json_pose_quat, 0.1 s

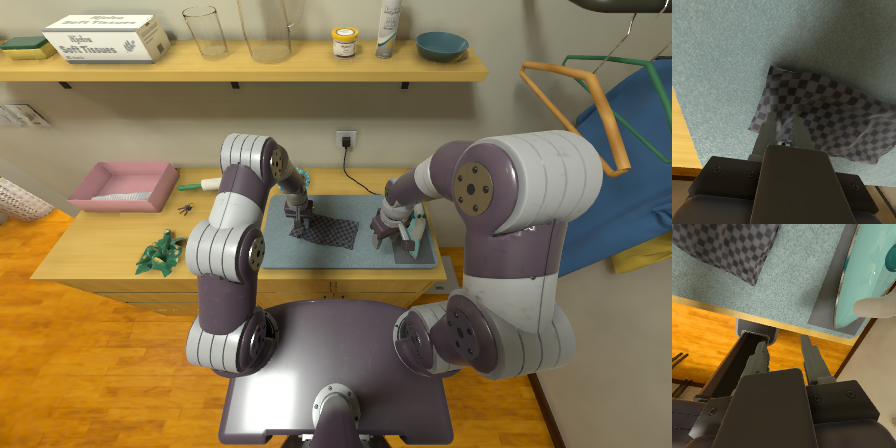R 336 -145 1078, 1 0 -100, 43 -90 0, 46. L 480 128 944, 0 0 -100, -8 -100 0, 24. Base. Head 0 57. Camera 12 0 1673, 54 0 -84, 0 -100 0
{"right": {"position": [0.336, -0.145, 1.078], "rotation": [0.001, 0.975, 0.223, 0.004], "gripper": 0.046}, "left": {"position": [0.480, 0.128, 0.944], "rotation": [0.002, 0.999, -0.039, -0.001], "gripper": 0.024}, "base": [0.000, 0.000, 0.000], "head": [0.001, 1.000]}

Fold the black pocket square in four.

{"left": {"position": [0.480, 0.129, 0.933], "rotation": [0.002, 0.999, -0.039, 0.000]}}
